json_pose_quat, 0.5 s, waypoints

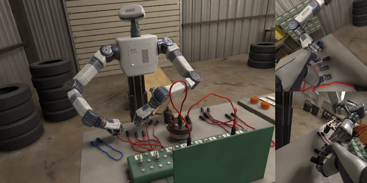R 448 -260 50, -22 12 -97, -14 98 15, 14, tips 15 31 124, 24 59 125, 6 60 125, -10 40 58, -21 41 53. L 448 -101 85, -20 -7 -98, -7 100 -5, 33, tips 15 -23 124, 24 -71 125, 7 -71 126, -10 -40 66, -21 -39 60. Base. Camera 1391 -294 674, -91 18 -37, 23 97 -9
{"right": {"position": [0.448, -0.260, 0.050], "rotation": [0.108, 0.077, -0.989, -0.067], "gripper": 0.014, "thumb": [0.015, 0.031, 0.124], "index": [0.024, 0.059, 0.125], "middle": [0.006, 0.060, 0.125], "ring": [-0.010, 0.040, 0.058], "little": [-0.021, 0.041, 0.053]}, "left": {"position": [0.448, -0.101, 0.085], "rotation": [0.103, 0.032, -0.994, 0.030], "gripper": 0.033, "thumb": [0.015, -0.023, 0.124], "index": [0.024, -0.071, 0.125], "middle": [0.007, -0.071, 0.126], "ring": [-0.010, -0.040, 0.066], "little": [-0.021, -0.039, 0.060]}, "base": [0.000, 0.000, 0.000]}

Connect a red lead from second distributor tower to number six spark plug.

{"right": {"position": [0.464, -0.317, 0.052], "rotation": [0.125, 0.166, -0.965, -0.160], "gripper": 0.000, "thumb": [0.017, 0.045, 0.120], "index": [0.023, 0.053, 0.123], "middle": [0.006, 0.054, 0.123], "ring": [-0.011, 0.043, 0.056]}, "left": {"position": [0.465, -0.183, 0.074], "rotation": [0.103, 0.027, -0.994, 0.031], "thumb": [0.016, -0.023, 0.124]}}
